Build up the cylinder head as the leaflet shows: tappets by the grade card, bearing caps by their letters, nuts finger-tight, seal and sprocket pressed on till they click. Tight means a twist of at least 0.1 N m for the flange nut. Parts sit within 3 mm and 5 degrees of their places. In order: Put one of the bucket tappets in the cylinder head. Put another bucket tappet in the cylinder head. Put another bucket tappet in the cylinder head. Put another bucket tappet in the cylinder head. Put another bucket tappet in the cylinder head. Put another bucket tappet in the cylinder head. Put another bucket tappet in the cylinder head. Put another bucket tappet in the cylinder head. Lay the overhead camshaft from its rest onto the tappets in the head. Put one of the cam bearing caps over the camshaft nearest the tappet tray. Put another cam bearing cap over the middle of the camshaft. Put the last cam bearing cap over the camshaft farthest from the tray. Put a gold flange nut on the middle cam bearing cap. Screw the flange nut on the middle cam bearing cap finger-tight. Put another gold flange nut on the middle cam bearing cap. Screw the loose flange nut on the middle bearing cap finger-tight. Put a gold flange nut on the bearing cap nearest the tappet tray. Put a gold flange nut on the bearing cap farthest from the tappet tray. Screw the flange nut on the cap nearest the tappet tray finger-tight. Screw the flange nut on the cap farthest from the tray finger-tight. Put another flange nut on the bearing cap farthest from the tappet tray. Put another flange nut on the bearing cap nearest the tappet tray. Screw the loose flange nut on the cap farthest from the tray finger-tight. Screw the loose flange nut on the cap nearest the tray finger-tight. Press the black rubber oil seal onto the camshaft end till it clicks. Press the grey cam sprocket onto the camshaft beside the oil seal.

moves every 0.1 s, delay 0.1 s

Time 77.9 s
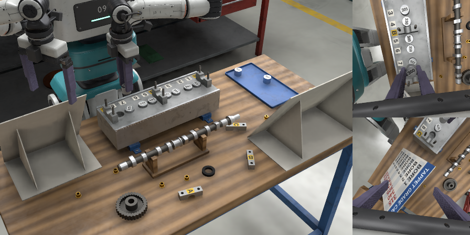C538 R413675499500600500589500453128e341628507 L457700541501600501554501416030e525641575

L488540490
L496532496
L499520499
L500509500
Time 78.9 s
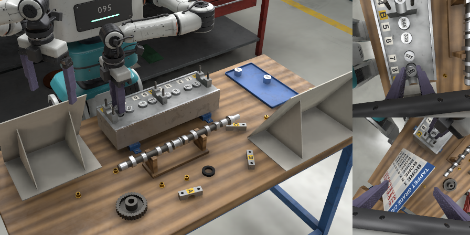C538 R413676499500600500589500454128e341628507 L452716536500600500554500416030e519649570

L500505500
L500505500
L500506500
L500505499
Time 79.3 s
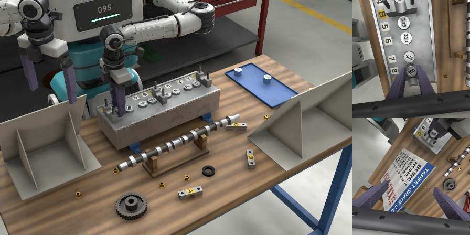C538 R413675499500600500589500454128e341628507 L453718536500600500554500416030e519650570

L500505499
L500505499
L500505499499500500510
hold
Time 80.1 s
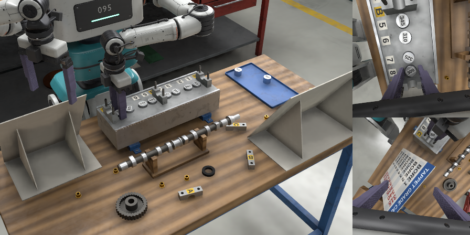C538 R413676499500600500589500453128e341628507 L453721536500600500554500416040e519652570

hold
hold
R503492499 L501492500
R510485498500501500460 L504483499500500500512
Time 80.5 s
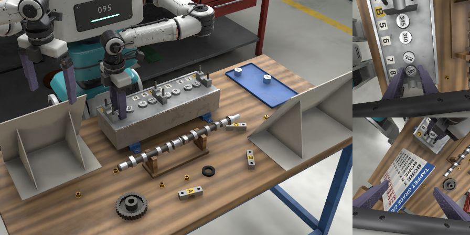C538 R413676499500600500589500453128e341628507 L452721536500600500554500416040e519652570

R530490496500505500460 L520479497
R550499493500511500460 L538480494
R562505490500515500500 L553490492
R566507489499517500460e559486492 L561501491
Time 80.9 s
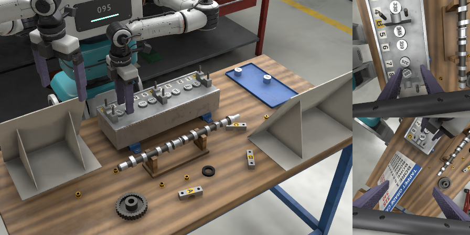C538 R425672497499600501584501446113e353623503 L461713535500600500554500416052e525648574

R567508489499518499460e562488496 L563505491
R567509490499519499500 L564505491500499499500
R564516490499518499500 L564506490
R559525490499515499500 L563506490
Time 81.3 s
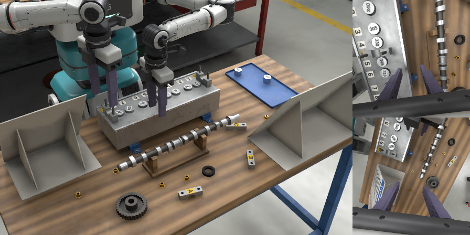C538 R454675493499600501567502426056e381618501 L488714531500600500555500416052e538649587

R542542492499509499500 L563505490e514500520
R524557496 L560506491e511499517
R509565497499501498500 L550508492
R502565498e499526491 L538510494
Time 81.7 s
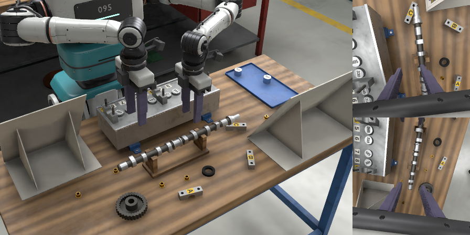C538 R473692490498600501555501417052e400626502 L515717527500600500555501417052e545650596

R500557499e500522493 L522513497
R500547501 L508513499
R499532500 L501508500
R499519500
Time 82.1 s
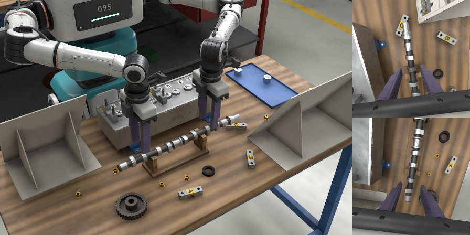C538 R473717490499600500555501417052e400637499 L526722525500600500555500416052e546652597

R500509500 L500500500
hold
hold
hold
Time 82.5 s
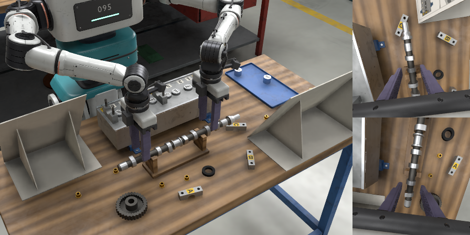C538 R473723490500600500555500417052e400640498 L526722525501600500555500417052e546653598

hold
R500504501 L500505500
R500511502 L500511500
R500518502 L501518500
R500521501500501500500 L501521500
R500517500 L500518500
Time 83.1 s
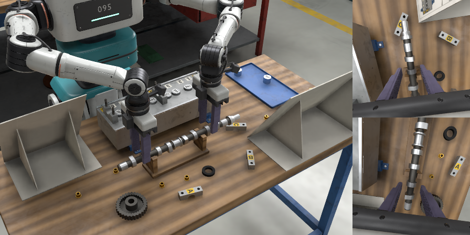C538 R473727490500600500555500417052e401642498 L526727525500600500555500417052e546655597

R500511500 L500511500
R500506500 L500505501
hold
hold
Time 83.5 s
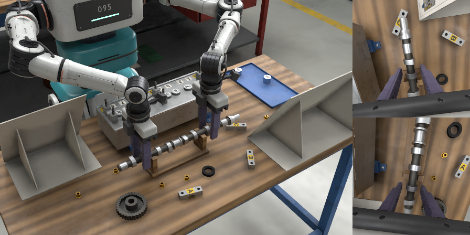C538 R473732491500600500554500416052e401645498 L527732525501600500555500417052e546658597

R500499500500500500460 L500500500500500501460
R500499500500500500460 L500500500500500501460
R500500500500500500460 L500500500500500500460
R500500500500500500460
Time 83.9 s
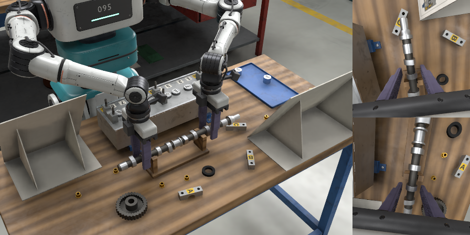C538 R473732490500600500554500416041e401644498 L527732525500600500555500416052e546658598

R500500500 L500500499500500500460
L500500500500500500471
R500499500 L500499500
R500495500 L500494500
R500487501 L499487500
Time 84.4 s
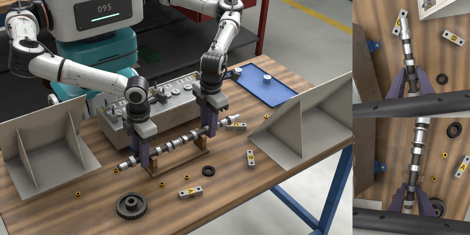C538 R473732491500600500554500416030e401645498 L527732525500600500555500416030e546658598

R499473502 L499473502
R498461507 L498460507
R496453517 L495451517
R492454528e489471503 L492452527e510478520
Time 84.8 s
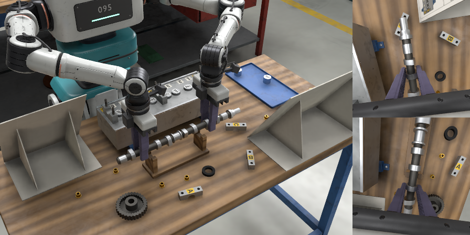C538 R473723492500600500554500416030e400640498 L526723526500600500555500416030e547654599

R489462539e488473503 L488461538e511482529
R486472547e489479503 L485471546e513488533
R485479551e491482504 L484478550e513492535
R485482552e495483505 L484481552e510493536
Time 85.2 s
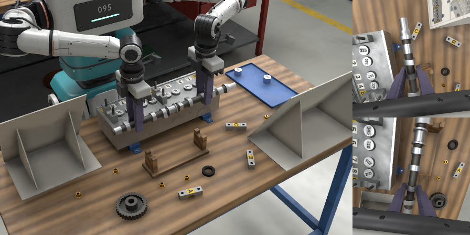C538 R469708507500600499554500416030e395629499 L522708542501600499555499416030e552647611

R485483552e498484506 L484483552501500501500e509494536
R485486552e501485506 L484486551e506496536
R487499546e505492505 L486498546e505501532
R489512537e509499503 L488511537e503506528
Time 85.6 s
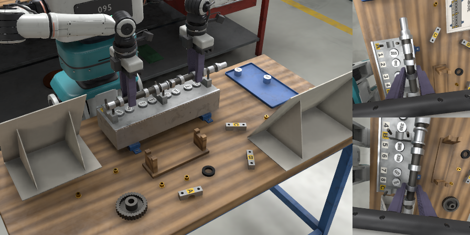C538 R462701529500600499554500416030e393622502 L515701564501600499555499416030e556645627

R493521523e510506500 L492520523e500509518
R497523511e509508499 L496522510e501509509
R499517503e506507499 L498517503e500507503
R500509501e502504499 L499509501e500504501
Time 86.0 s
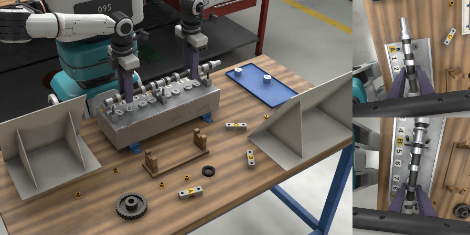C538 R459710540500600500554500416030e397623502 L512710575501600500555499416030e556648635

R500502501e501502500 L499502500e500501500
R500499500 Le500499499
hold
hold
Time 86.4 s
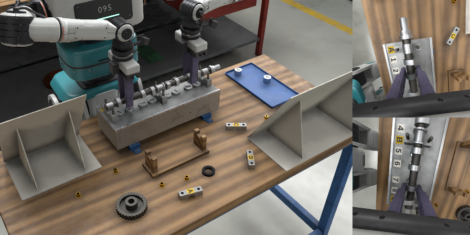C538 R459713540499600500554500416030e398625502 L512713575500600500555500416030e556650636

R500498501
R500499501 L499498501
R500500501 L499500501
R500502500 L499502501
R500503500 L499502501
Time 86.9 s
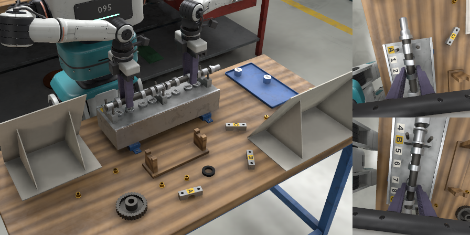C538 R459713540499600500554500416030e398625502 L512713575500600500555500416030e556650636

R500503500 L499502501
R500503500 L499502500
R500503501 L499503500
R500505501500499500520 L499505500500500501520
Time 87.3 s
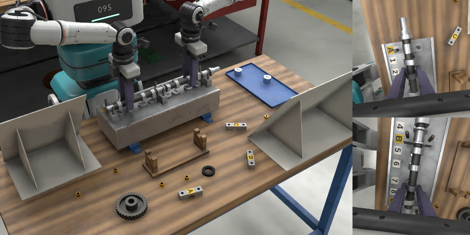C538 R459716540499600500554501416030e399626501 L512716575501600500555500417030e556651636

R500503501 L499503501
L500499500500500500500
hold
hold
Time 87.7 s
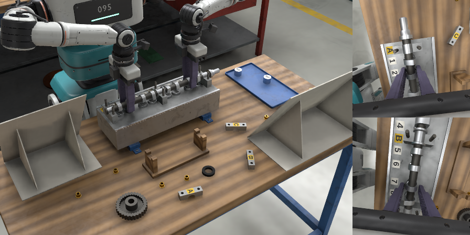C538 R459717540499600500555501416049e399627501 L512717575500600500555500417031e556651636

hold
hold
hold
R500491500 L500493500
R500480500 L500483501
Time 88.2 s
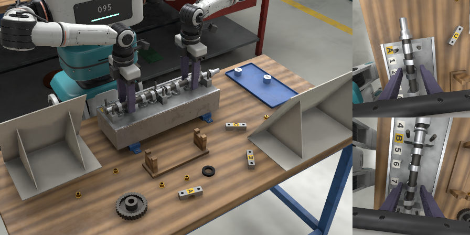C538 R459717541500600500555500417050e399627501 L512717575500600500555500417050e556651636

R500463499 L502469504
R500450500e488475507 L504459507
R500449500 L505458508
R500455500 L505463507
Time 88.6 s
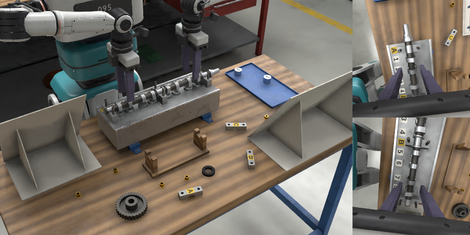C538 R459702540500600500555500417050e396620503 L513705577500600500555500417050e556647638

R500468500500500500500 L504474505e499488505
R500481500 L502484503
R500492500 L501493502
hold
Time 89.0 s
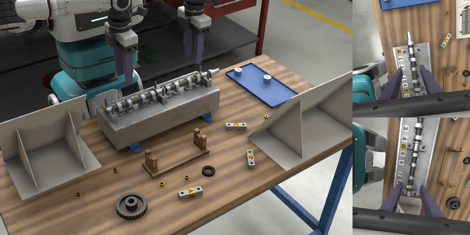C538 R459688540500600500555500417050e393614505 L515693579500600500555500417050e556642640

R500500500
hold
B499500501
B494500506
B485500517
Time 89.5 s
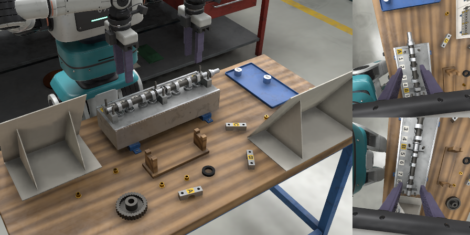C538 R459687541500600500555500417050e393614505 L515692579500600500555500417050e556642640

B474499529
B464499540
L499499502 B454498550
R500500501 B447497559
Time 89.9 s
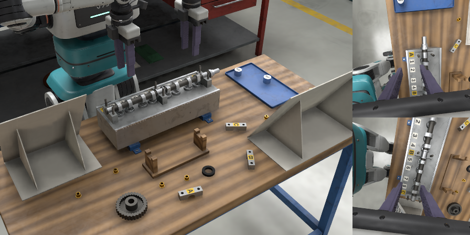C538 R459687552500600500562500421050e396614512 L511693595500600500562500421050e547642659

B441496566
B437496570
B434496573
R500499501 L500500501 B434496574
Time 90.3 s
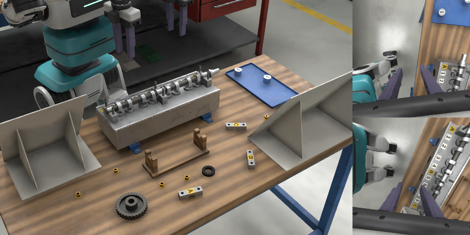C538 R455687581500600500576500435050e401614529 L498692633500600500576500435050e521642703

B435495573
B438495569
B443496564
B450497557
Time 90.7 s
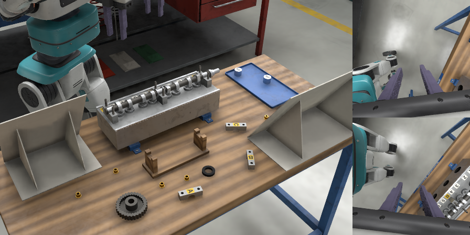C538 R444687612500600500588500453050e402614549 L474692672500600500588500453050e481642745

R501501499 L501500499 B458498548
B466499538
R500501498 L501500498 B476500527
B487500515
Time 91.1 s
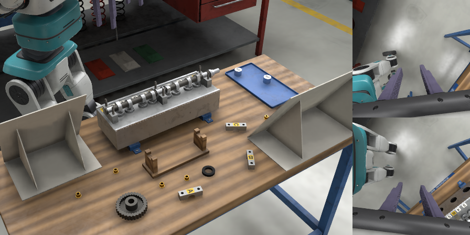C538 R432687630500600500594500467050e401614562 L453692695500600500594500467050e449642768

L502500498 B499500506
B511500509
L501501499 B523501519
L501501501 B535501531
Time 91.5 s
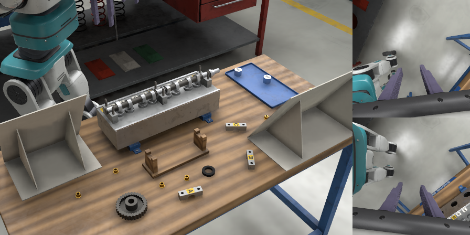C538 R432687633500600500595500470050e403614564 L450692698500600500595500470050e444642771

B546502540
B554502547
L501501500 B559503552
B562503555
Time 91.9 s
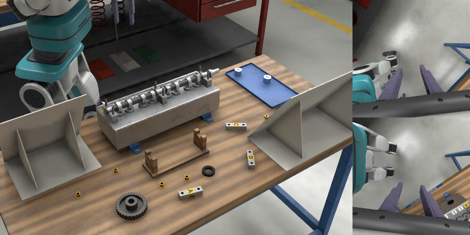C538 R453687637500600500598500481050e433614565 L464692704500600500598500481050e450642776

B563503556
B561503554
B557503550
B549502544
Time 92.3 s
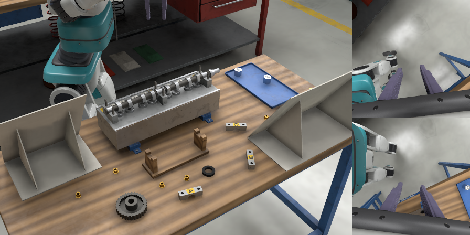C538 R484687647500600500600500498050e475614573 L483692715500600500600500498050e457642783

B540502535
B529501525
B516500515
R499499499 L499499499 B506500503
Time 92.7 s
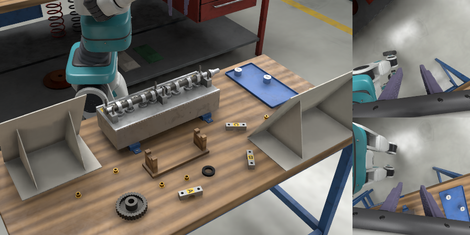C538 R503687657500600500600500509050e502614582 L495693725500600500600500509050e461642789

B507500488
B516500472
R503501499500501500500 L503501499 B527499457
R503502499 B536498445
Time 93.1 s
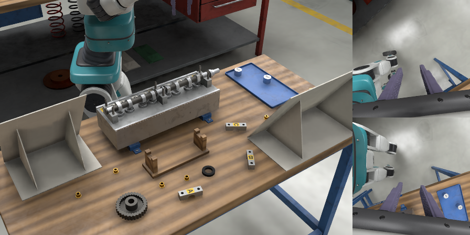C538 R506687655500600500600500506050e504614580 L500692722500600500600500506050e469642788

B542497436
R500500499 L501500499 B544497431
L501500499500501500500 B544498430
B542498434
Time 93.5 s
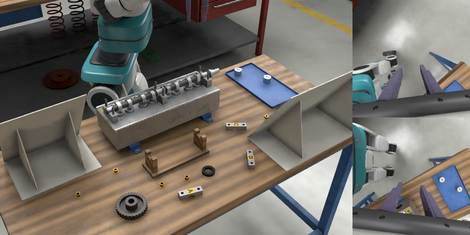C538 R522687638500600500599500487050e505614565 L529692706500600500599500487050e510642776

L499500501500500500500 B538498441
B531498451
B522499464
B512500480
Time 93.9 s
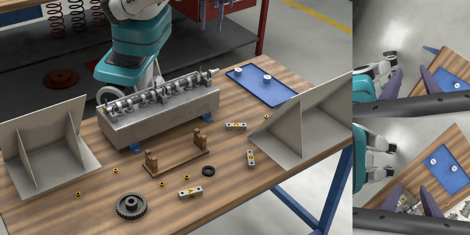C538 R533687620500600500595500469050e504614551 L553693685500600500595501469050e546642758

R499499502
L499499502
hold
hold
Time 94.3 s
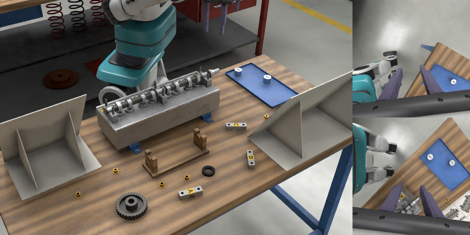C538 R535687617500600500594500466050e503614549 L556692681500600500594500466050e553642754

hold
hold
hold
R499503491500499500534
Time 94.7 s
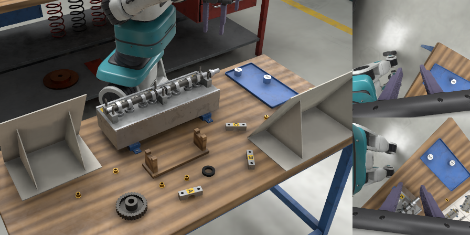C538 R535687617500600500594500466050e503614549 L556692681500600500594500466050e553642754

R497506480500497500500
R494511464500495500500
R492515450500493500500
R490517441500492500500
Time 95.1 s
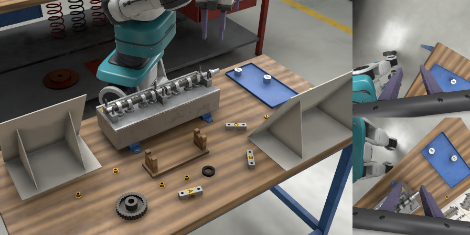C538 R533691606500600500596500471056e499617542 L556692681500600500594500466050e553642754

R490518438500492500500e456522461
R490519437499492500500e454522467
R490519437499492500500e453524472
R489519436499491501500e452524477
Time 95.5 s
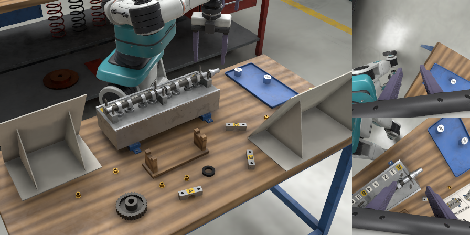C538 R529699579501600501599499483084e480628525 L556692681500600500594500466050e553642754

R490519436499491501500e455523483
R490519436499492500500e456521488
R490519436499492500500
R491519436499491500500
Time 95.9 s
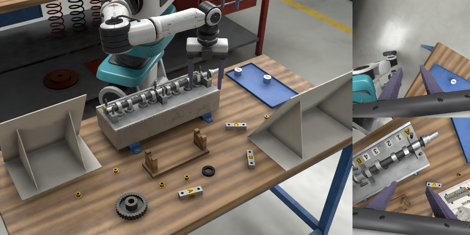C538 R524707551500600501600500496084e459638517 L556692681500600500594500466050e553642754

R491519436499491500500
R491519436499492500500
R491518435498492500500
R491518435498492500500
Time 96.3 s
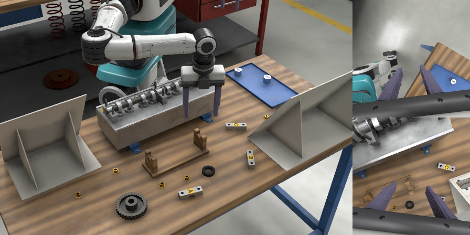C538 R519716523500600501600500509084e446646515 L556692681500600500594500466050e553642754

R491519436499491500500
R491519436499491500500
R491518435499492499500e507499500
R492518436499492499500
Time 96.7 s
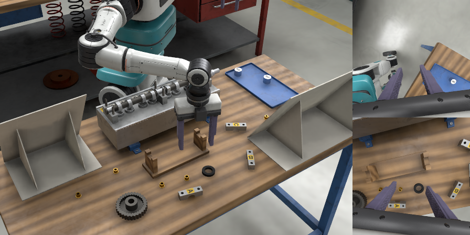C538 R515724496500600501597500522084e443649515 L556692681500600500594500466050e553642754

R493518438498492499500
R494519447498494500500
R496518459498496500500
R499517476
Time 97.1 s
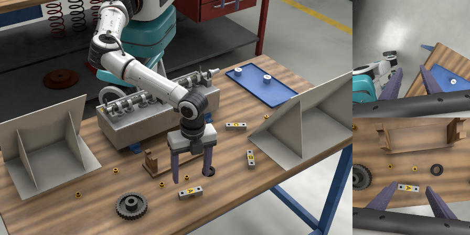C538 R510733472500600501595500532084e450649515 L556692681500600500594500466050e553642754

R502514490
R503507497
hold
R501500500
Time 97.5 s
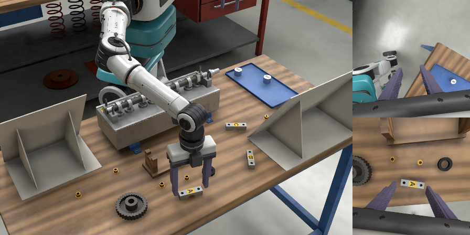C538 R510737467500600500594500533084e455651515 L556692681500600500594500466050e553642754

hold
hold
R501503502
R501507504
R500511504
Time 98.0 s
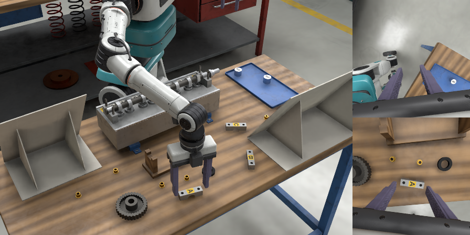C538 R511738468500600500594500533084e455652515 L556692681500600500594500466050e553642754

R500513503500501500500
R500512502
R500508501501500499460
R500503500501500499460
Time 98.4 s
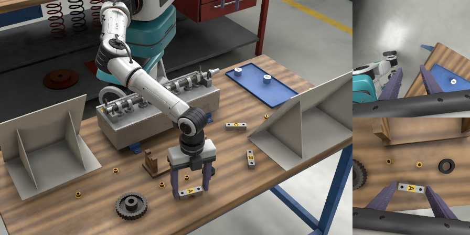C538 R510743469500600500595501532084e456653515 L556692681500600500594500466050e553642754

R500501500500500500460
R500500500499500500460
R500499500500500500490
R500492500500500500490
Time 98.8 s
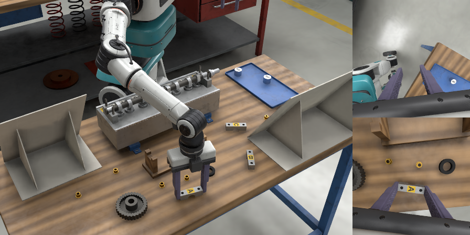C538 R511744469500600500595500532071e455653515 L556692681500600500594500466050e553642754

R501484504500500500490
R502472515
R504465528500501500500
R505468543500509501500
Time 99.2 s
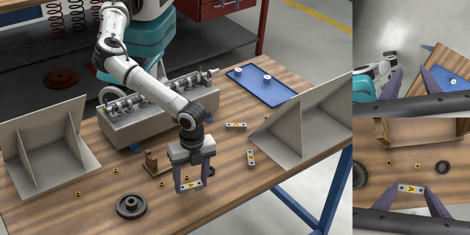C538 R511737472501600500595500532071e452651515 L556692681500600500594500466050e553642754

R506475554501518501500
R507479558501522500500
R507480559502522500500
R508479560502522500500e496493502
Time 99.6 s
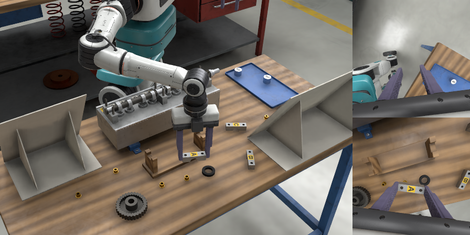C538 R514725493500600498599500511071e442649515 L556692681500600500594500466050e553642754

R508479560502523500500
R508479560501523500500
R507480560501522501500
R507480560501522501500
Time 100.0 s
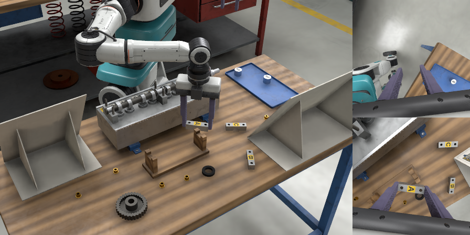C538 R517716519501600499597499477071e442647516 L556692681500600500594500466050e553642754

R508479560502523500500
R508479560502523500500
R508479560502522500500e531480503
R508480560501522500500e536476506
